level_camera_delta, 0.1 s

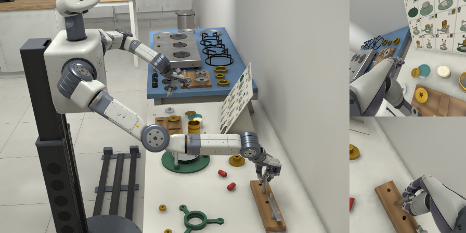R 304 951 1277, 0 100 0, 84 0 54, 11, tips 15 33 125, 24 58 125, 6 59 126, -10 40 66, -21 39 60. L -17 876 1915, 0 100 0, -67 0 -74, 96, tips 15 28 114, 21 -122 114, 4 -123 115, -12 -122 112, -29 -119 91. Base. Camera 1047, -2 47 88, 100 4 0

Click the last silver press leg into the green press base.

R500500500500500500489t502521493i498493497m499493496r500500497l500500497 Lt500500500i500500500m500500499r500500500l500499499 B500500500
